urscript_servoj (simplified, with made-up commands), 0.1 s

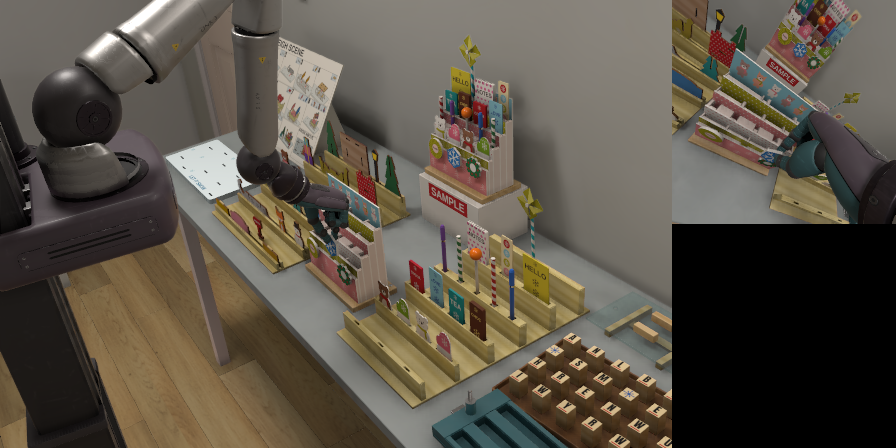R joints -19 68 8 118 22 -46 -7, 437 159 152, 3 0 -100, 100 9 3, 0, tips 15 38 125, 16 53 126, 7 45 65, -10 42 57, -22 42 52. Torso joints 960. Base. Camera 81 -1037 917, 25 82 -51, 92 -36 -13
servoj([-0.3297, 1.1815, 0.1358, 2.0627, 0.3905, -0.8103, -0.1264])
rq_move(255)
set_thumb([0.015, 0.038, 0.125])
set_index([0.016, 0.053, 0.126])
set_middle([0.007, 0.045, 0.065])
set_ring([-0.010, 0.042, 0.057])
set_little([-0.022, 0.042, 0.052])
set_torso([0.960])
set_base([0.000, 0.000, 0.0000])

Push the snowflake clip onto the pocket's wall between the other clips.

servoj([-0.4241, 1.2024, 0.1629, 2.0089, 0.5093, -0.8143, -0.1534])
set_thumb([0.016, 0.046, 0.122])
set_index([0.017, 0.046, 0.123])
set_ring([-0.011, 0.042, 0.057])
set_base([0.000, 0.000, 0.0001])
